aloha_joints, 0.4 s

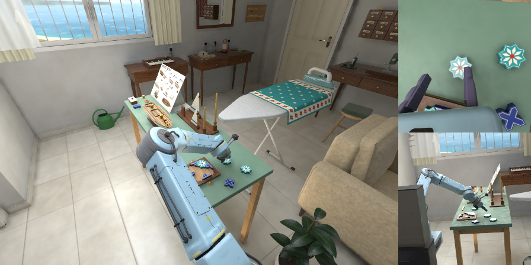R joints -9 67 -61 102 -78 -24 -29, 563 -364 62, 24 -60 -77, -92 -38 1, 65. Torso joints 518. Base. Camera 15 139 723, 70 -42 -57, -51 -86 0
[-0.154, 1.173, -1.057, 1.787, -1.364, -0.426, -0.503, 0.91, 0.518, 0.000, 0.000, 0.000]

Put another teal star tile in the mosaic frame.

[-0.101, 1.207, -1.055, 1.791, -1.132, -0.490, -0.744, 0.91, 0.518, 0.000, 0.000, 0.000]
